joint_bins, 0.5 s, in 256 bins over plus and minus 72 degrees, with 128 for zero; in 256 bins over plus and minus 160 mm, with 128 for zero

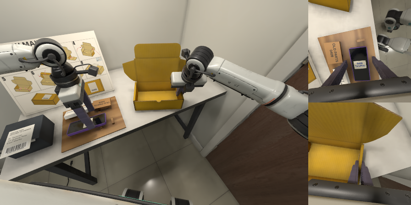R joints 74 21 -75 88 -124 84 52, 586 -52 795, 40 8 -91, 20 -98 0, 9. L joints 104 68 -107 114 -81 86 -15, 379 310 807, -10 -5 -99, -86 -50 11, 90. Torso joints 241. Base. Head 9 49. Camera 147 12 1208, 65 10 -75, 15 -99 0

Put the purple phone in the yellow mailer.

128 128 128 128 128 128 128 0 122 128 126 128 122 121 129 179 128 128 128 128 128 128
